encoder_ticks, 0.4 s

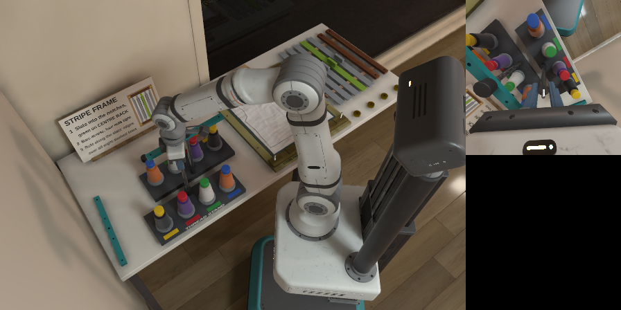R joints 11 9 117 0 54 156, 473 -80 1020, 0 0 -100, -24 97 0, 21. Torso joints 469. Base. Camera 213 562 1998, 9 -57 -82, -99 -10 -4
2171,2146,3380,2047,2664,3818,21,469,0,0,2048

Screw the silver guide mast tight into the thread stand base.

2168,2148,3381,2045,2667,3753,36,469,0,0,2048
